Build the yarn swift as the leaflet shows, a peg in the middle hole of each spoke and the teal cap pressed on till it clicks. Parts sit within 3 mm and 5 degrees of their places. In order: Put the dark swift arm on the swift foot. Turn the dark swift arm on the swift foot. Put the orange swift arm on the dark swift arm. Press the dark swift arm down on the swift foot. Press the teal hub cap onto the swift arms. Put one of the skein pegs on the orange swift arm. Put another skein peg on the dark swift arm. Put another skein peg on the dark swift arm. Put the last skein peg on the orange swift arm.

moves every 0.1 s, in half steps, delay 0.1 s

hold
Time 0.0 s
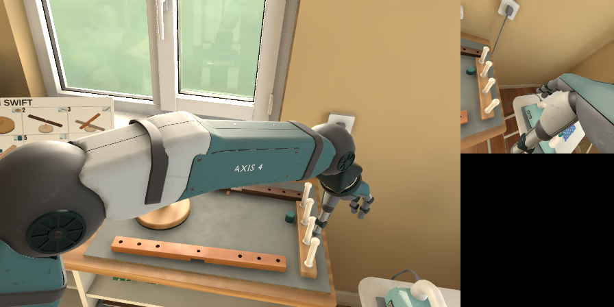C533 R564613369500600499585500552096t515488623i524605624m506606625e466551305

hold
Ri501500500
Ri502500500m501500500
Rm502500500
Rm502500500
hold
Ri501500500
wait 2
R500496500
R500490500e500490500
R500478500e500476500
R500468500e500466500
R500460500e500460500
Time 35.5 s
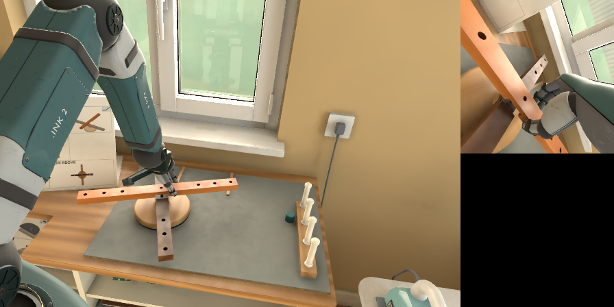C533 R470655439534594507478500598030t516524624i524569625m507569625e454525369

Rt503528490
hold
hold
R500502500
R500508500
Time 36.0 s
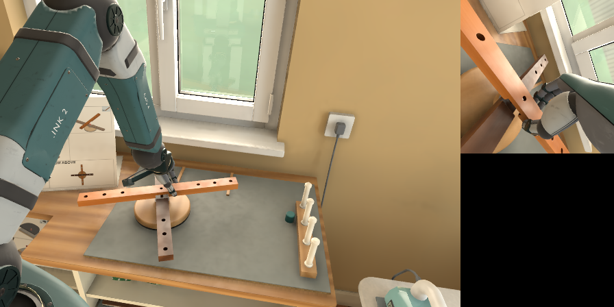C533 R470655439534594507478500598030t517524624i524569625m507569625e454525369

R500518500
R497524499
R497520499
R500514500t502521494i498489498m499490497
R500506500t501507498i499496499m500496499
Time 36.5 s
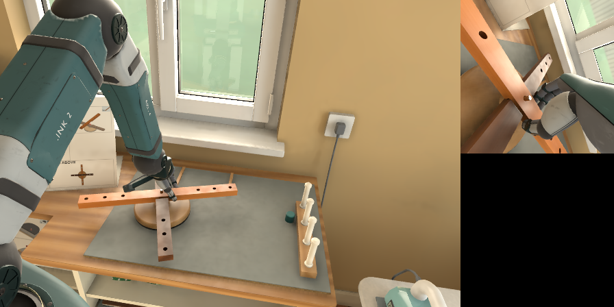C533 R470659439534594507478500598030t517524624i524569625m507569625e454528371

Rt500499500i500501500m500501500
Rt500497500i501503500m500503500
Rt500496500i501505500m500505500
Rt499494500i500507500m500507500
Rt499496500i500507500m500504500
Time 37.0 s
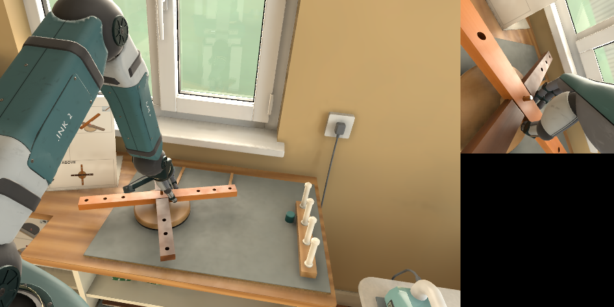C533 R470660439534594507478500598038t517520624i524573625m507573625e454529371

Rt499498500i499506500
Rt499500500i500502500
Ri500499500
Ri500497500
hold
hold
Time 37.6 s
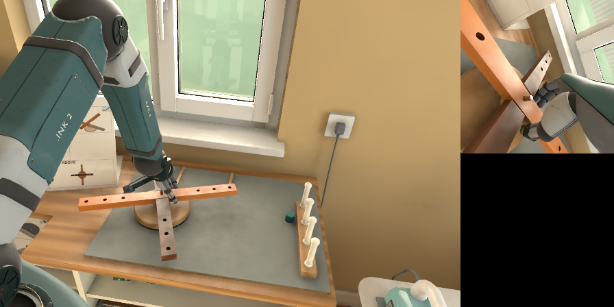C533 R470660439534594507478500598045t516517624i524577625m507577625e454529371

R500490500
R502480499
R509470500505504502500
R519464501510508501500
R533472502517514502500
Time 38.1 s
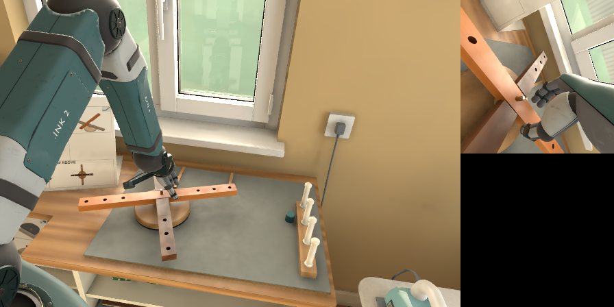C533 R471655439534594509480498598044t516517624i524577625m507577625e454526370

R545488503523518503500
R551500501527520503500
R556502501529520502500
R564504499530520501500
R571502497530520500500
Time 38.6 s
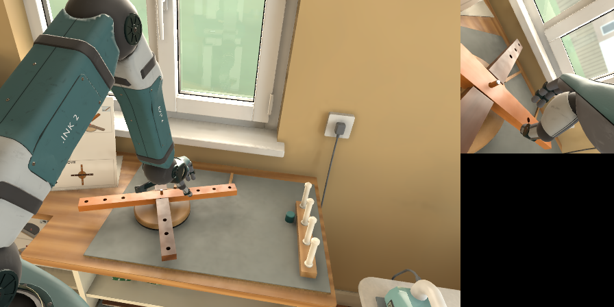C533 R484652440534591525497475597044t516517624i524577625m507577625e460527369

R587504495526520497500
R599504493521522497500
R604502490515522498500
R605502487508520498500
R605502483503518498500
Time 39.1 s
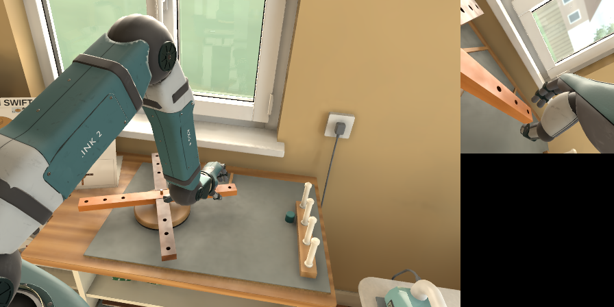C533 R508653439540585535515457589044t516517624i524577625m507577625e472535369

R606502480502518499500
R604502477502518499500
R601502471500518500500
R602500469500518500500
R600504470497516502500
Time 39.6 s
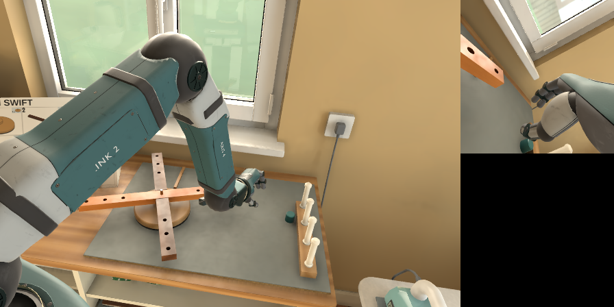C533 R535654433546584528529456585044t516517624i524577625m507577625e484540364

R590512477487512505500
R576518488477506508500
R549522502472500511500
R530524513468494513500
R517522518467490511500
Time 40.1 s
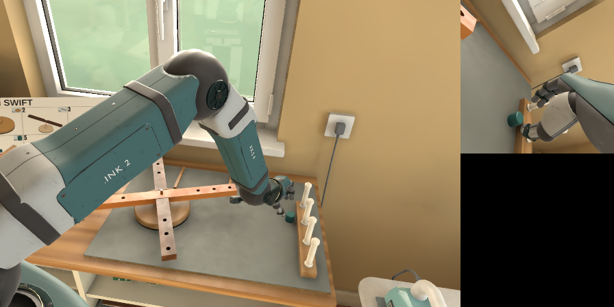C533 R554659430541591510537473589044t516517624i524577625m507577625e492544360

R510522517471490509500
R507516517477490508500
R503514514481492506500
R503508510487494505500
R501506506492496502500
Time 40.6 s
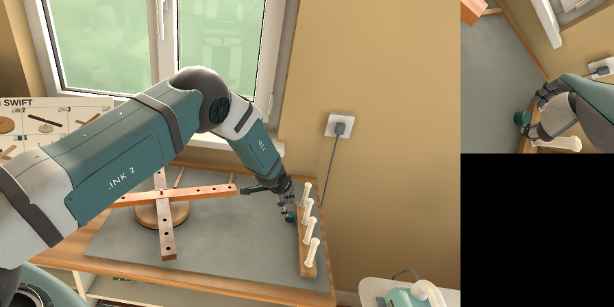C533 R556664433533594492530498595044t516517624i524577625m507577625e493550362

hold
hold
hold
R502506499
R505514497
R510524497500502500500
